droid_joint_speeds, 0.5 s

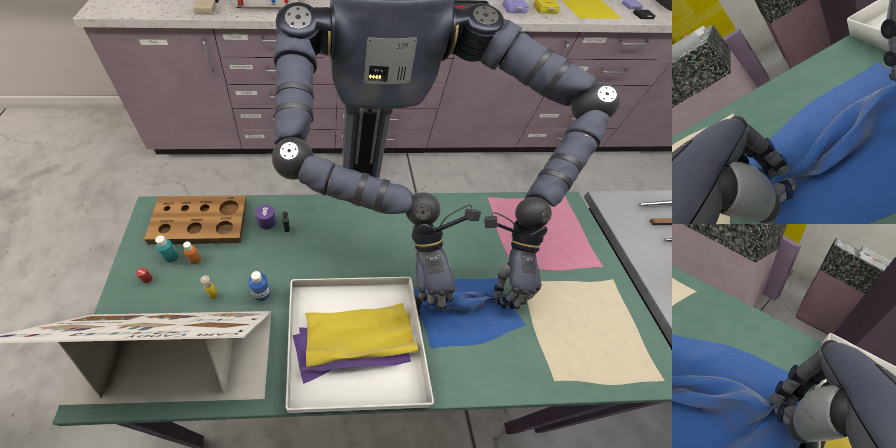R joints 65 7 -83 75 26 -61 83, 633 94 61, 11 25 -96, 99 -1 11, 0, tips 12 46 122, 21 53 126, 4 56 126, -13 47 121, -28 49 109. L joints 74 52 -103 91 39 -32 74, 618 247 17, 9 -19 -98, -100 1 -9, 0, tips 15 -44 122, 16 -58 125, 4 -59 125, -13 -54 122, -28 -55 109. Torso joints 742. Base. Camera 978 -198 826, -59 6 -80, 6 100 3

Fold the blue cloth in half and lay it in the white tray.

[0.00, 0.00, 0.00, 0.01, 0.02, -0.01, -0.01, 1.00, 0.000, 0.000, 0.000, 0.000, 0.000, 0.000, 0.000, 0.000, 0.000, 0.000, 0.000, 0.000, 0.000, 0.000, 0.000, 0.08, 0.03, -0.01, 0.04, 0.13, -0.02, -0.08, 1.00, -0.001, -0.003, -0.001, 0.000, 0.003, -0.002, 0.000, 0.004, 0.000, 0.000, 0.003, 0.001, 0.000, 0.002, 0.000, 0.000, 0.000, 0.000, 0.000]
